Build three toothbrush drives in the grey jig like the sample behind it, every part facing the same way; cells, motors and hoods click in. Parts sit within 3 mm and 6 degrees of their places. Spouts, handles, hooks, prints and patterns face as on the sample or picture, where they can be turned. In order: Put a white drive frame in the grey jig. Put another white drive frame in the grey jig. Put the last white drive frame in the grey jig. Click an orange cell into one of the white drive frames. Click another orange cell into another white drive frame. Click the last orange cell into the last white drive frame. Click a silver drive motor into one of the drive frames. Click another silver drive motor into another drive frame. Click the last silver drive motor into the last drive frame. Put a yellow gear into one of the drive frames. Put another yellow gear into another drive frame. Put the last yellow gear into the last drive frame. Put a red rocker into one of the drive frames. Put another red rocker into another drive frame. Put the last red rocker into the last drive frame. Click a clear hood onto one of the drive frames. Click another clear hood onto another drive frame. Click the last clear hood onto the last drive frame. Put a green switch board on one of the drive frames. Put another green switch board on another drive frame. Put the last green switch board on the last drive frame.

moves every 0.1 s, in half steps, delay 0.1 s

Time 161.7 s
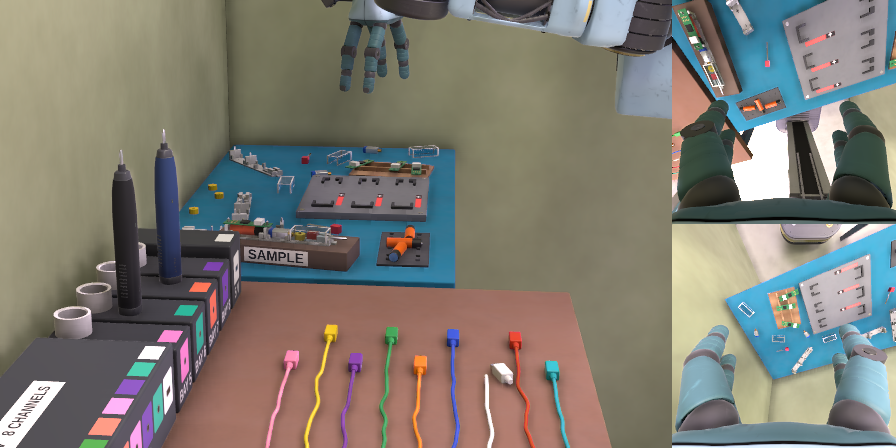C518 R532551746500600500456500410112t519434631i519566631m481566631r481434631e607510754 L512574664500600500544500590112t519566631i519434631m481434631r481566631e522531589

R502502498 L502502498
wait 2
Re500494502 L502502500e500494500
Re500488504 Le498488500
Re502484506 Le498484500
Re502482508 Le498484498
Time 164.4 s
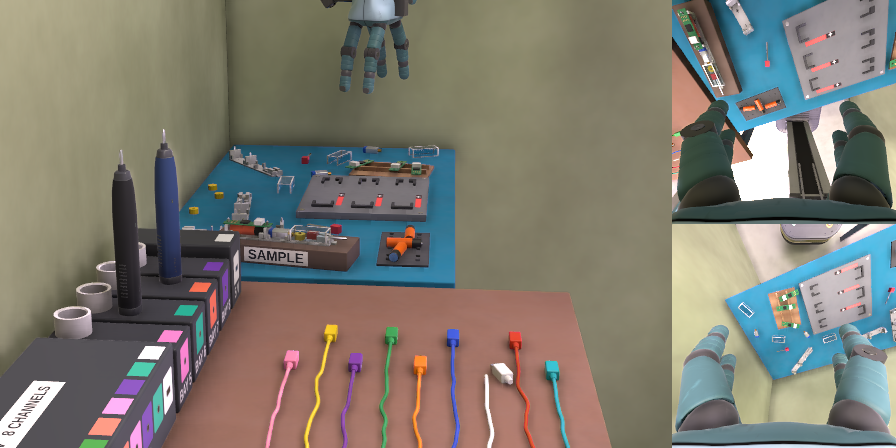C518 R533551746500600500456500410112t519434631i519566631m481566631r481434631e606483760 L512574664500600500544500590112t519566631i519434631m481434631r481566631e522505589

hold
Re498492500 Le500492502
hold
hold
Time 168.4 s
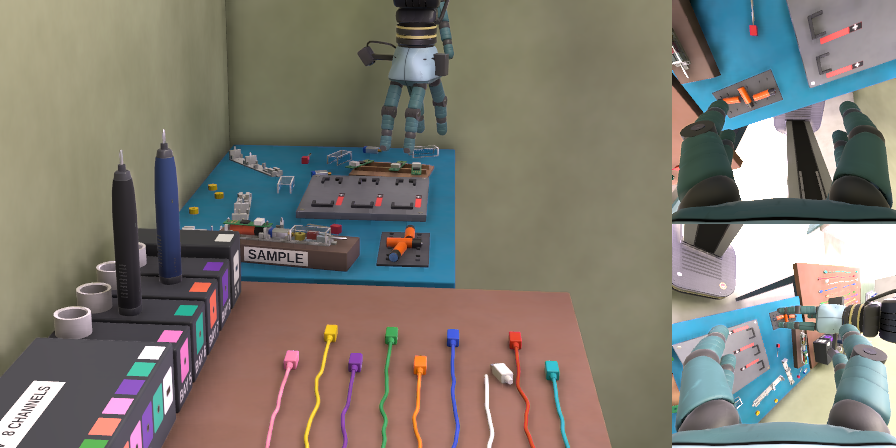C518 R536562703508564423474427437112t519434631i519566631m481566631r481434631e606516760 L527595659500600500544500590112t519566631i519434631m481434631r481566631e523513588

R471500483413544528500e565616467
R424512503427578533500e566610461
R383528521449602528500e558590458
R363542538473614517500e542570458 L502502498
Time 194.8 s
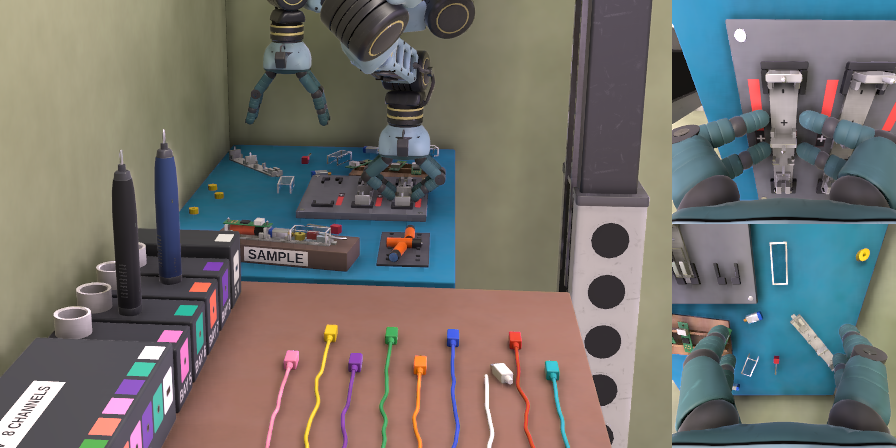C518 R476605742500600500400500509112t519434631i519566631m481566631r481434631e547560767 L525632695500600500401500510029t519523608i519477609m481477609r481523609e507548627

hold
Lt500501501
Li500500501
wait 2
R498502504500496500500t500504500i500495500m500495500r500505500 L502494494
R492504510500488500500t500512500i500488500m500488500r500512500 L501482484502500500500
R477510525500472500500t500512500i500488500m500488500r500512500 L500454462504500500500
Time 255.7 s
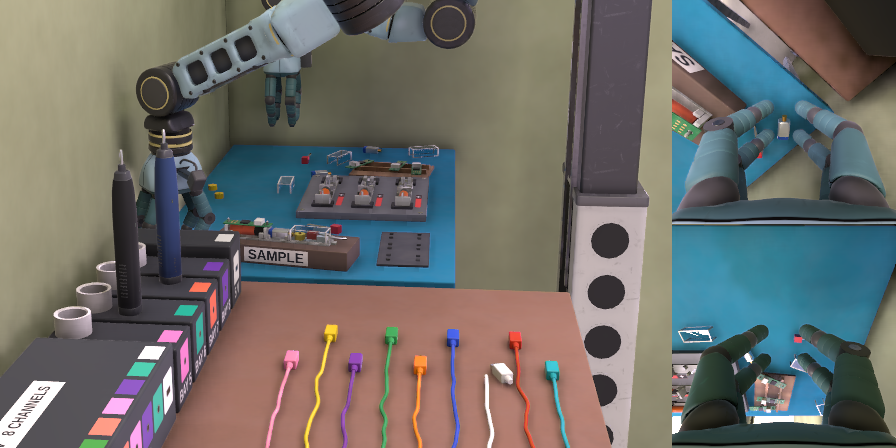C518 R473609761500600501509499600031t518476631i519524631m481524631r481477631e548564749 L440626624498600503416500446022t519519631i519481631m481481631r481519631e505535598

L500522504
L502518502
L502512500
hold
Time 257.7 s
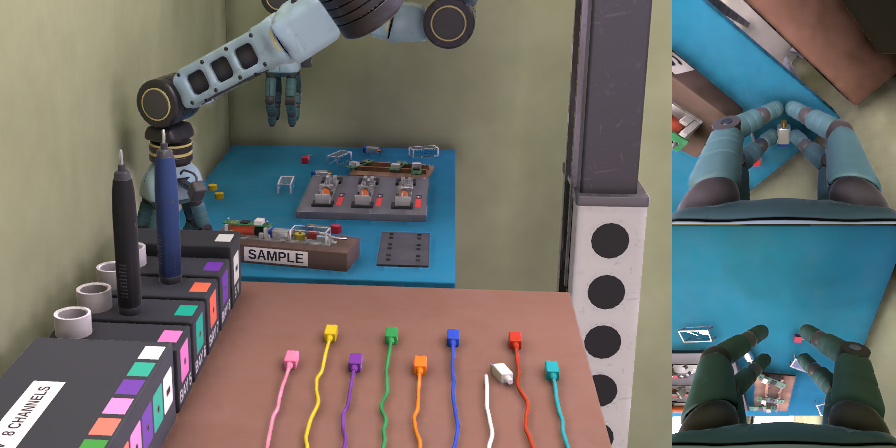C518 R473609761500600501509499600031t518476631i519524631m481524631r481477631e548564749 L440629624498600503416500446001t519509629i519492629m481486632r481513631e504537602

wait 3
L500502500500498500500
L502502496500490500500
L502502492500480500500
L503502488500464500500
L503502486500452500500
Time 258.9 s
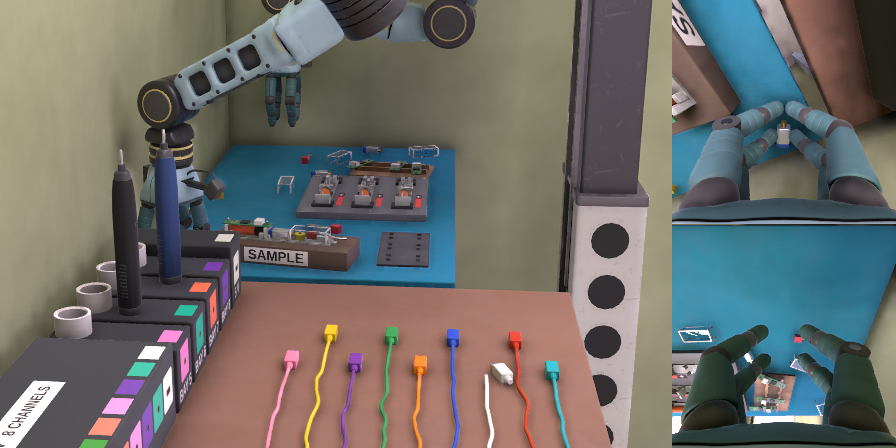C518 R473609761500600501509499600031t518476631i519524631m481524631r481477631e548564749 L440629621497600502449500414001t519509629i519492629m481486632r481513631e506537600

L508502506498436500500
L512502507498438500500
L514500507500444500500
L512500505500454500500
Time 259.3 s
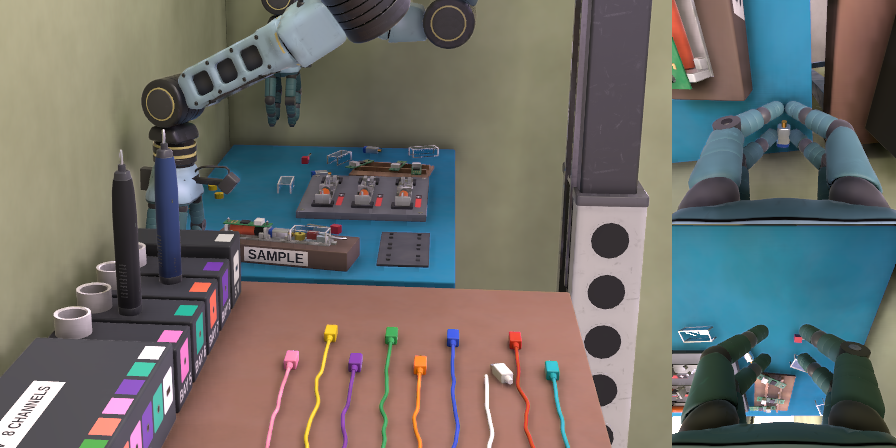C518 R473609761500600501509499600031t518476631i519524631m481524631r481477631e548564749 L442629622497600500480499402001t519509629i519492629m481486631r481513631e506538599

L510502506500468500500
L506502504500482500500
hold
hold
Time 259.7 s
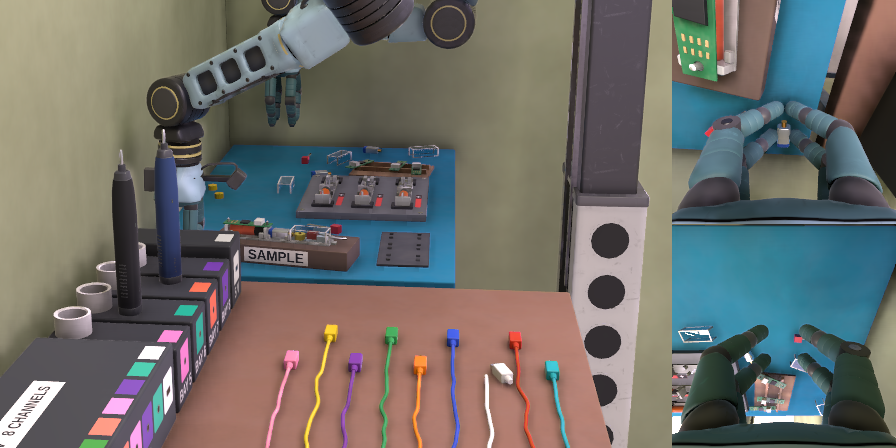C518 R473609761500600501509499600031t518476631i519524631m481524631r481477631e548564749 L443629623497600500499499400001t519509629i519492629m481486631r481513631e507538598

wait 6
Lt500501500i500499500m500507497r500493497
Lt500505501i500495501m500502499r500499499
Lt500509502i500490502m500496500r500504500
Lt500509502i500490502m500495500r500506500
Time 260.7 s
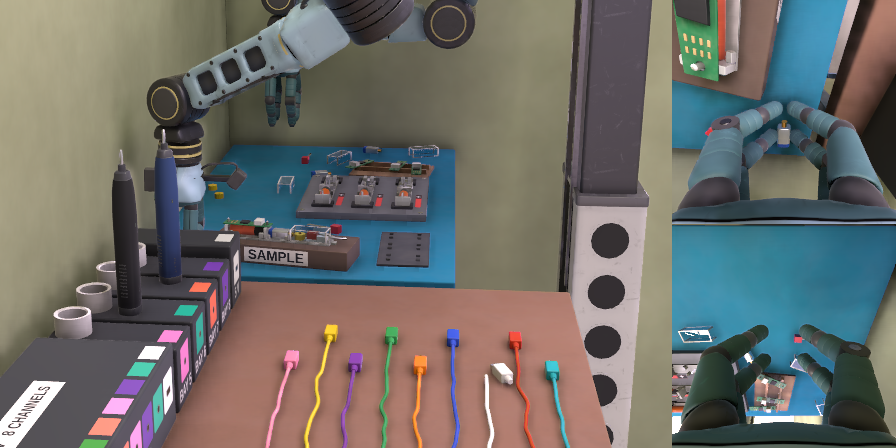C518 R473609761500600501509499600031t518476631i519524631m481524631r481477631e548564749 L443629623497600500499500400010t519514630i519488630m481485631r481515631e507538598

Lt500506501m500495500
hold
Lt500503500
Lt500503500
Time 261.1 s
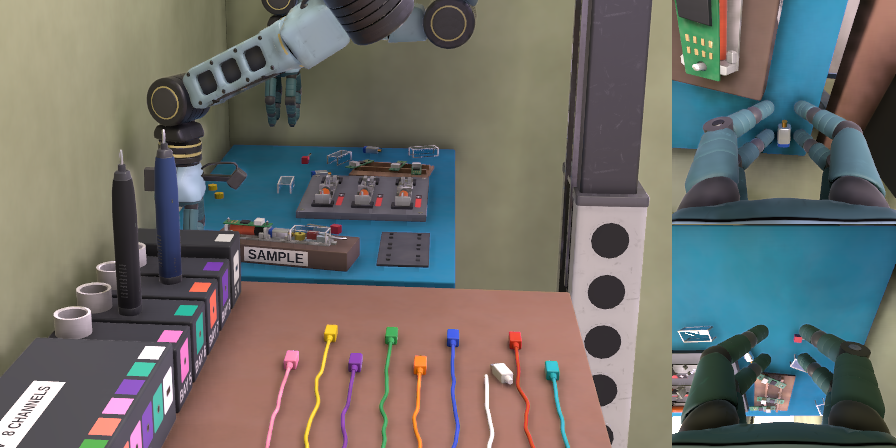C518 R473609761500600501509499600031t518476631i519524631m481524631r481477631e548564749 L443629623497600500499500400021t519519631i519482631m481480631r481520631e507538598

L502502500
Li500498500
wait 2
L502486500
L502466500
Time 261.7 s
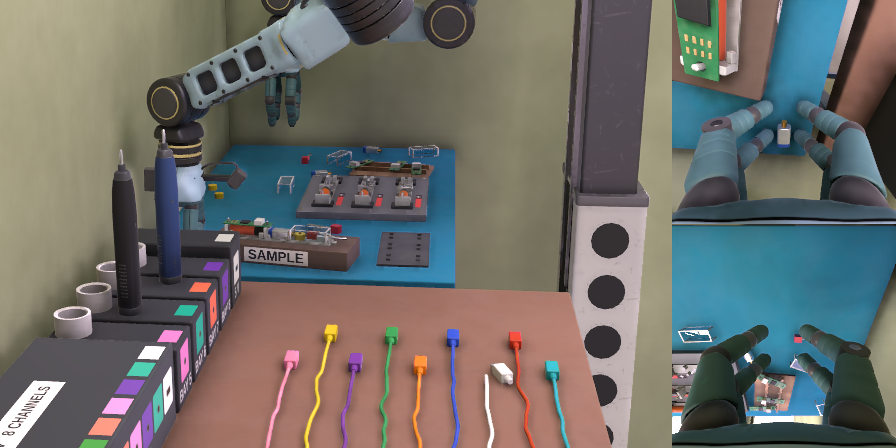C518 R473609761500600501509499600031t518476631i519524631m481524631r481477631e548564749 L443629623497600500499500400024t519521631i519480631m481480631r481520631e507538598

L502442500t500499500
L502430500i500500501
L502438500
L502454500i500501500
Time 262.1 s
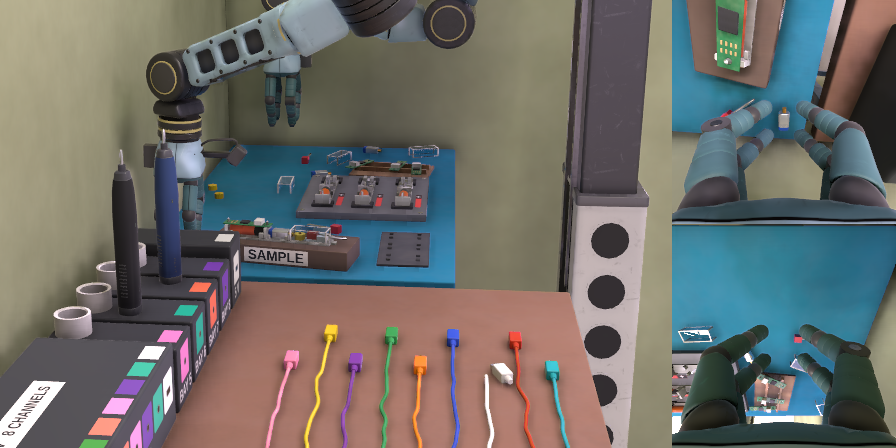C518 R473609761500600501509499600031t518476631i519524631m481524631r481477631e548564749 L443619623496600500499499400024t519520631i519480631m481480631r481520631e508535593

hold
hold
hold
L502500500
hold
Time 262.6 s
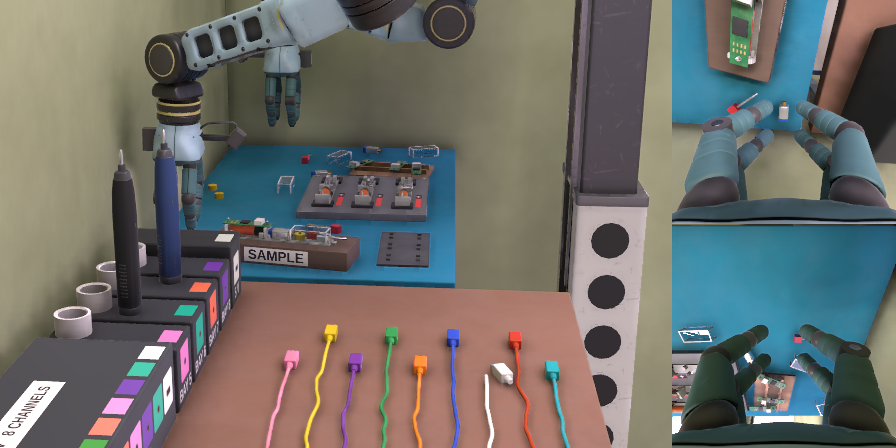C518 R473609761500600501509499600031t518476631i519524631m481524631r481477631e548564749 L443615623497600500499500400023t519520631i519481631m481480631r481520631e509533591

Li500499500
Lt500506502i500493502m500494502r500506502
Lt500521504i500478504m500479504r500521504
Lt500533502i500464502m500465502r500536502
Lt500537498i500462498m500462498r500539498
Lt500526496i500472496m500472496r500528496
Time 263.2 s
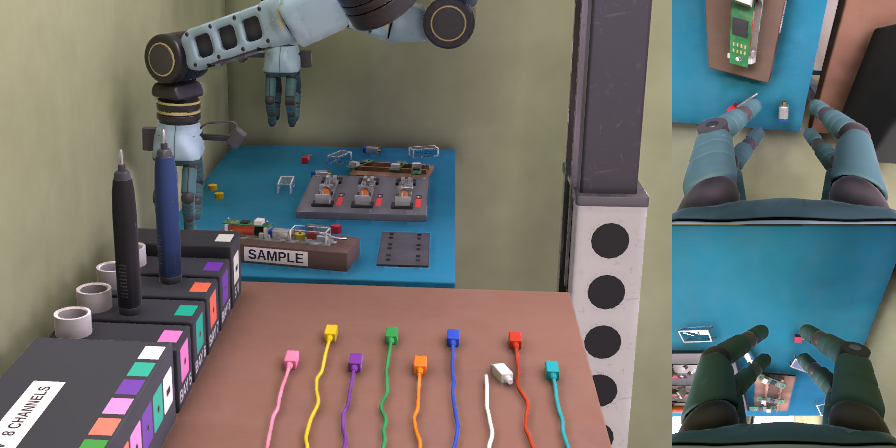C518 R473609761500600501509499600031t518476631i519524631m481524631r481477631e548564749 L443615623497600500499500400062t519540635i519462635m481462635r481538635e509533590

hold
hold
hold
Lt500495500i500505500m500505500r500495500
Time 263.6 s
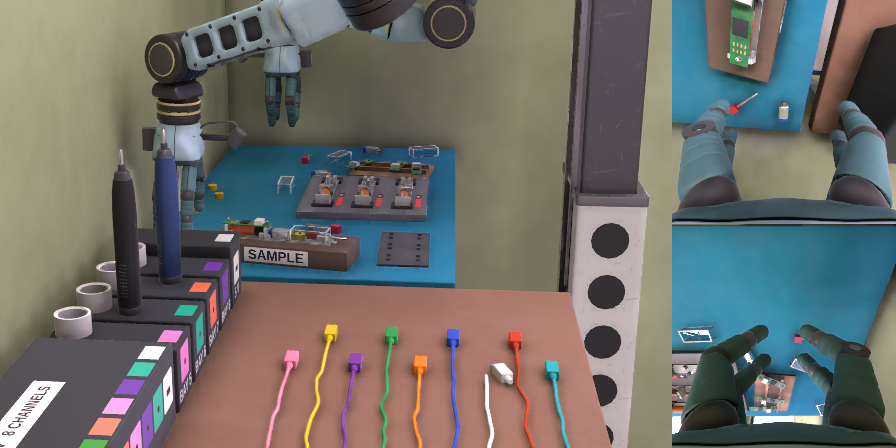C518 R473609761500600501509499600031t518476631i519524631m481524631r481477631e548564749 L443615623497600500499500400112t519566631i519434631m481435632r481565631e509533590

Lt500488500i500512500m500511500r500489500
Lt500488500m500511500r500489500
L502502500t500489499i500510499m500510499r500490499
Lt500489499i500510499m500510499r500490499
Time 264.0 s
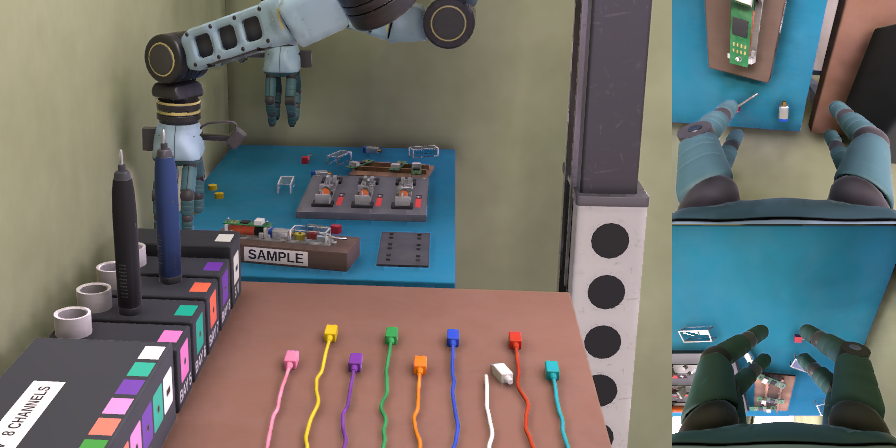C518 R473609761500600501509499600031t518476631i519524631m481524631r481477631e548564749 L443615623497600500499500400090t519552631i519446631m481447632r481554632e509533590

Lt500488493i500511497m500510498r500489498
Lt500486487i500512491m500511491r500488491
Lt500484483i500516484m500514485r500485485
Lt500487486i500515483m500516483r500485483
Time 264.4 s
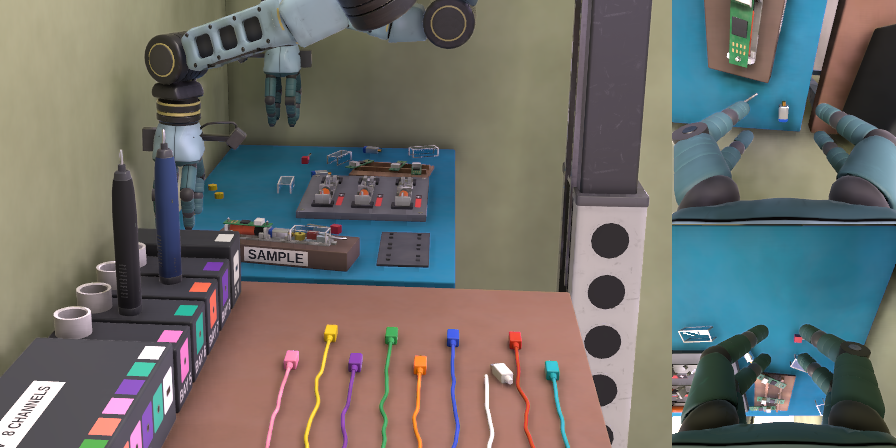C518 R473609761500600501509499600031t518476631i519524631m481524631r481477631e548564749 L443615623497600500499500400061t519536621i519459626m481458627r481541627e509533590

Lt500491491i500512487m500513487r500488487
Lt500492496i500509492m500509491r500491491
Lt500497498i500509496m500508495r500492495
Lt500497499i500505498m500507497r500493497
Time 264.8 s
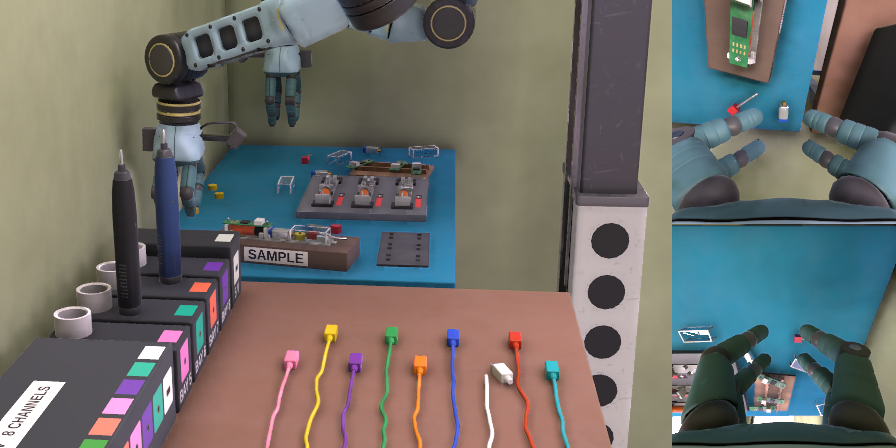C518 R473609761500600501509499600031t518476631i519524631m481524631r481477631e548564749 L443615623497600500499500400033t519523610i519474611m481474611r481526611e509533591

Lt500497500i500502499m500502499r500498499
Lt500499500i500502499m500501499r500499499
Lt500498499i500505498m500504498r500496498
L500502502t500499500i500501500m500501500r500499500
L500506502t500498499i500502499m500503499r500497499
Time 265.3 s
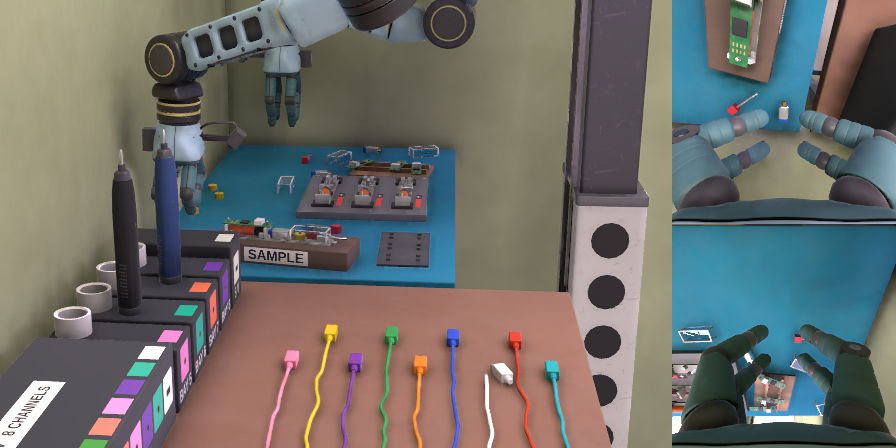C518 R473609761500600501509499600031t518476631i519524631m481524631r481477631e548564749 L443615623497600500499500400024t519520609i519480609m481480609r481520609e509533591

L502510502t500499500i500500501m500500501r500500501
L502514500
L504516500500500502500t500501500
L508516498500500510500
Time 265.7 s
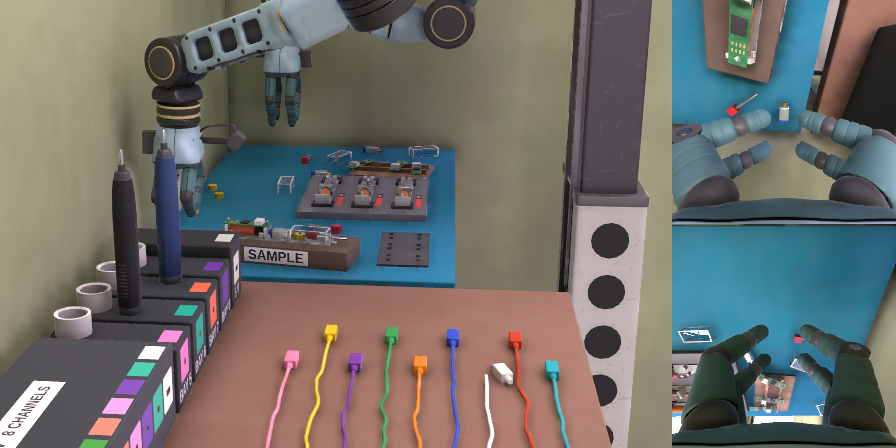C518 R473609761500600501509499600031t518476631i519524631m481524631r481477631e548564749 L443617623497600500499500400023t519519609i519481609m481480609r481520609e509534591

L512516498501502518500
L502514498501502530500
L484512499502504540500
L456510502502504542500
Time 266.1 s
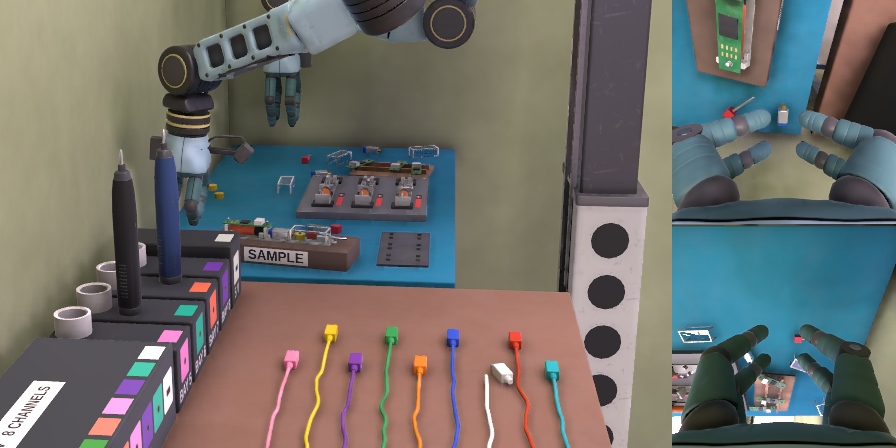C518 R473609761500600501509499600031t518476631i519524631m481524631r481477631e548564749 L443619622485599500498500400024t519520609i519481610m481480609r481520609e513534587

L436514507502506538500
L442520504501504528500
L462526504501502518500
L484524501
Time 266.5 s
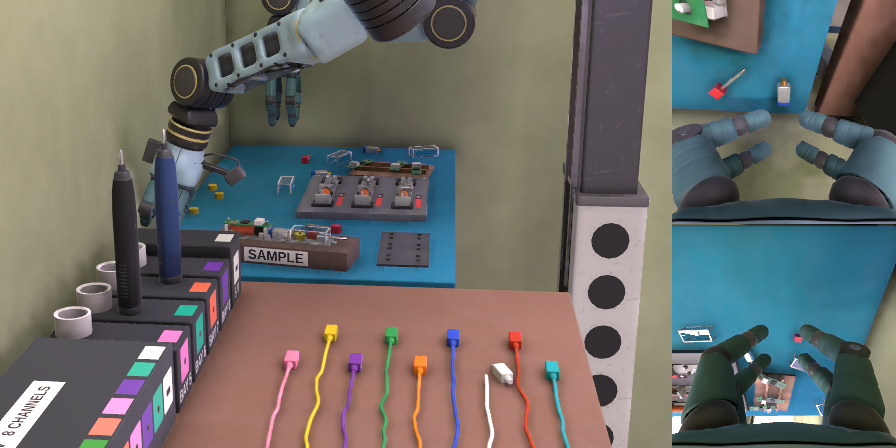C518 R473609761500600501509499600031t518476631i519524631m481524631r481477631e548564749 L433622623465594502495500400024t519520609i519481610m481480609r481520609e513537590

L496518500e492502510
L500510500
hold
hold
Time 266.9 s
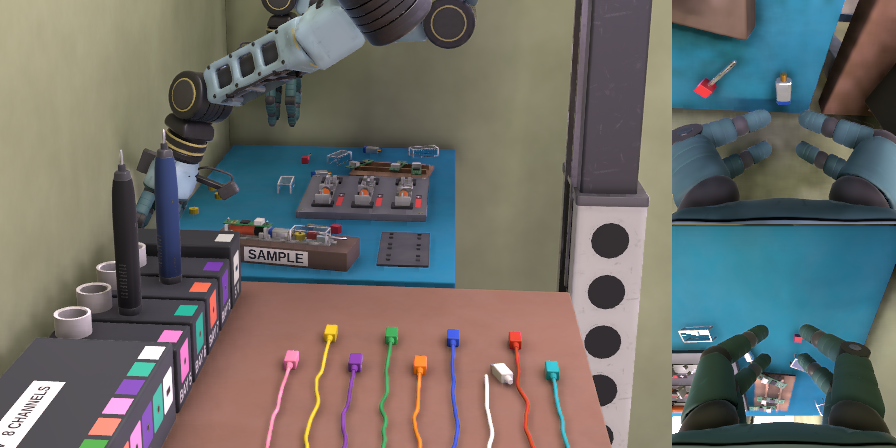C518 R473609761500600501509499600031t518476631i519524631m481524631r481477631e548564749 L432625623463593502495500400024t519520609i519481610m481480609r481520609e512537591

hold
L502502500
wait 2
L502510500
L500518500
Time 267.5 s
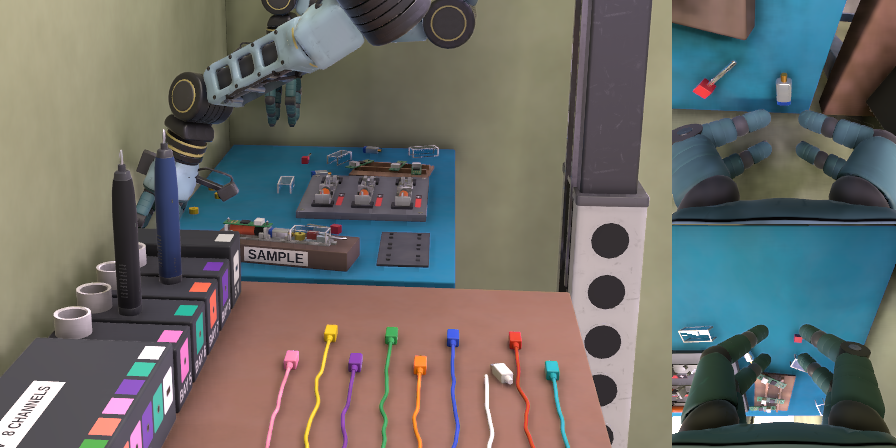C518 R473609761500600501509499600031t518476631i519524631m481524631r481477631e548564749 L432625623462593502495500400024t519520609i519481610m481480609r481520609e512537591

L500532502
L502538502
L502534502
L502522500
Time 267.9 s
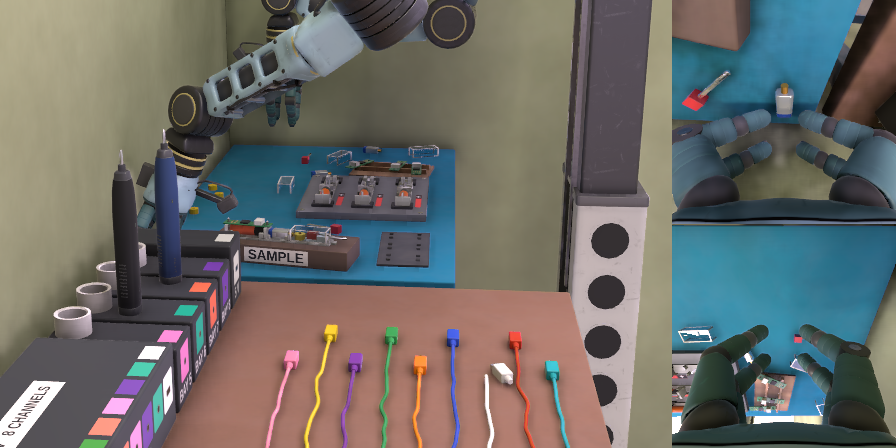C518 R473609761500600501509499600031t518476631i519524631m481524631r481477631e548564749 L432630623463593502495500400024t519520609i519481610m481480609r481520609e511539594

L502512500
L502506500
hold
hold
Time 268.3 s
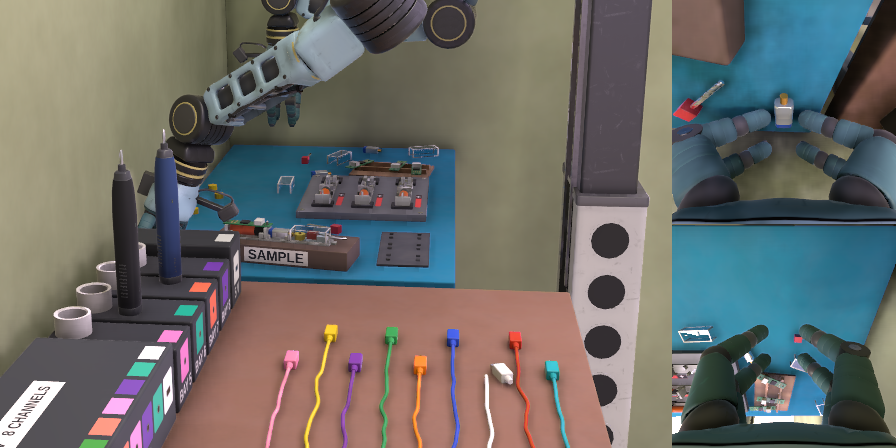C518 R473609761500600501509499600031t518476631i519524631m481524631r481477631e548564749 L432632623463593502495500400024t519520609i519481610m481480609r481520609e511540596

Lt500495501i500506500m500505500r500495500
hold
Lt500495500i500506499m500505499r500495499
Lt500495500i500506500m500505500r500495500
Lt500499500i500501500m500505500r500495500
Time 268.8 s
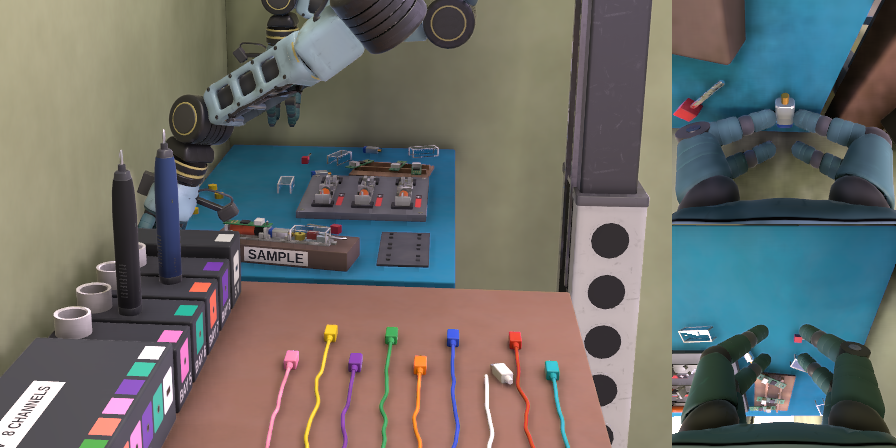C518 R473609761500600501509499600031t518476631i519524631m481524631r481477631e548564749 L432632623463593502495500400013t519515609i519486610m481485609r481515609e511540596

Lm500505500r500495500
Li500500499m500505500r500495500
Lt500500499m500505500r500495500
Lm500505500r500495500
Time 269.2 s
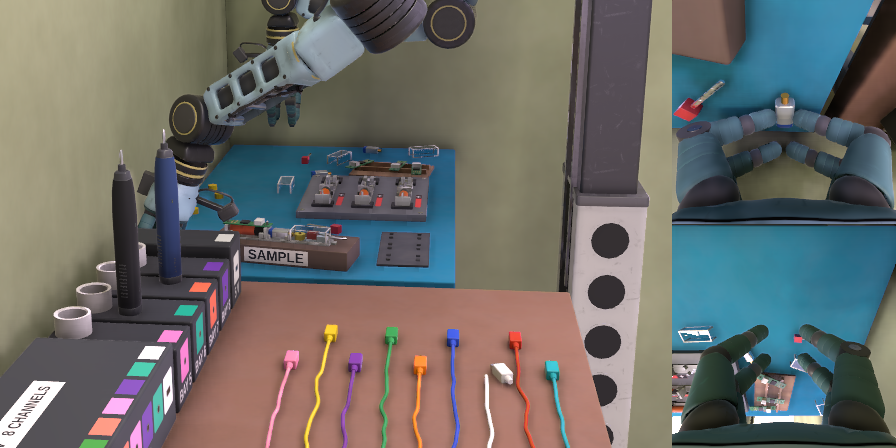C518 R473609761500600501509499600031t518476631i519524631m481524631r481477631e548564749 L432632623463593502495500400013t519515610i519486610m481491609r481508609e511540596

Lt500499499i500502498m500501499r500500499
Lt500497498i500505497m500502497r500498497
Lt500495497i500507496m500504496r500496496
hold
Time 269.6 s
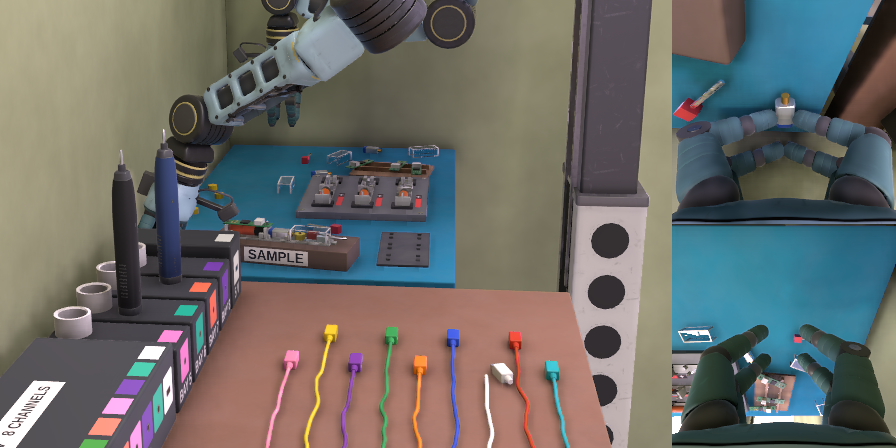C518 R473609761500600501509499600031t518476631i519524631m481524631r481477631e548564749 L432632623463593502495500400011t519514609i519487609m481493608r481507608e511540596

Lt500496498
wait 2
L502496500
L502492500
L502484500
L502482500t500499500i500502499m500502499r500498499
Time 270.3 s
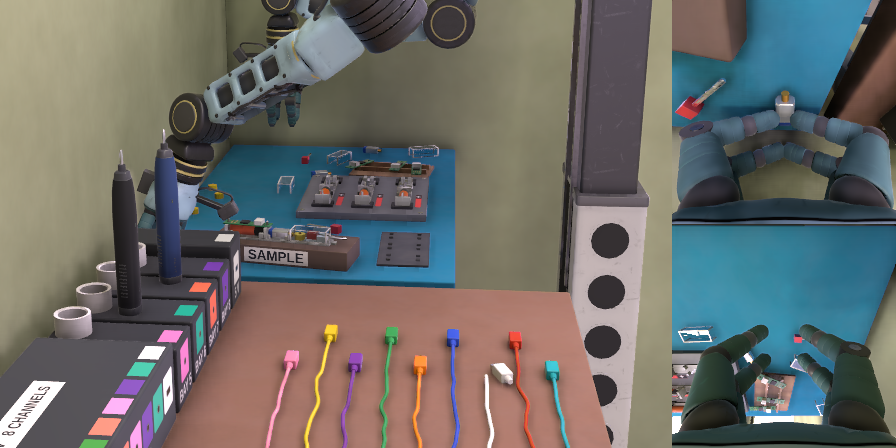C518 R473609761500600501509499600031t518476631i519524631m481524631r481477631e548564749 L432632623463593502495500400006t519512607i519489608m481494608r481506607e511540596

L500484500m500503498
L500488500t500498499i500503499r500497498
Lt500498499r500496498
L502498500m500504498
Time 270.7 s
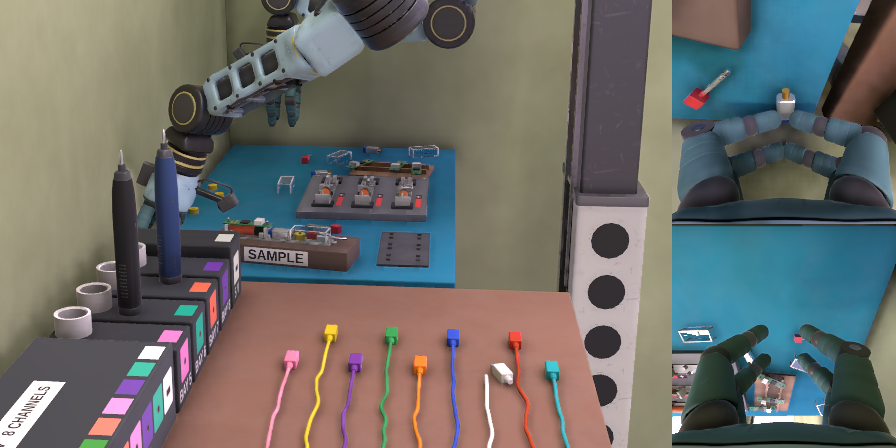C518 R473609761500600501509499600031t518476631i519524631m481524631r481477631e548564749 L431629623462593502495500400006t519512608i519490608m481494608r481506608e511539594

hold
Lt500497499
Li500504498
L502500502r500496497
L506492504500504500500m500505497r500495497
